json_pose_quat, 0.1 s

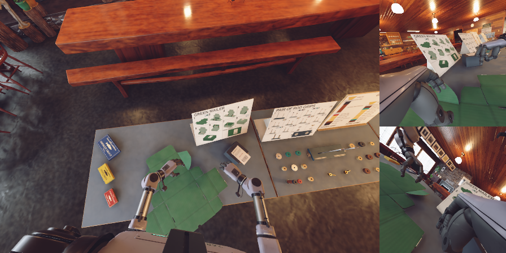R 301 -194 864, 28 39 -88, 54 70 48, 0, tips 21 44 80, 20 45 123, 5 43 74, -11 40 66, -27 38 59. L 252 77 867, 3 -53 -85, -92 33 -24, 50, tips 15 -14 124, 23 -79 126, 5 -80 125, -14 -79 122, -35 -80 109. Base. Head 8 68. Camera 216 8 1766, 36 5 -93, 14 -99 0
{"right": {"position": [0.301, -0.194, 0.864], "rotation": [0.072, 0.311, 0.918, 0.235], "gripper": 0.000, "thumb": [0.021, 0.044, 0.080], "index": [0.020, 0.045, 0.123], "middle": [0.005, 0.043, 0.074], "ring": [-0.011, 0.040, 0.066], "little": [-0.027, 0.038, 0.059]}, "left": {"position": [0.252, 0.077, 0.867], "rotation": [0.139, 0.530, -0.802, 0.238], "gripper": 0.050, "thumb": [0.015, -0.014, 0.124], "index": [0.023, -0.079, 0.126], "middle": [0.005, -0.080, 0.125], "ring": [-0.014, -0.079, 0.122], "little": [-0.035, -0.080, 0.109]}, "base": [0.000, 0.000, 0.000], "head": [0.140, 1.194]}

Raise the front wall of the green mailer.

{"right": {"middle": [0.005, 0.043, 0.075]}, "left": {"position": [0.228, 0.079, 0.860], "rotation": [0.073, 0.503, -0.832, 0.222], "index": [0.024, -0.079, 0.125], "little": [-0.035, -0.079, 0.109]}, "head": [0.137, 1.194]}
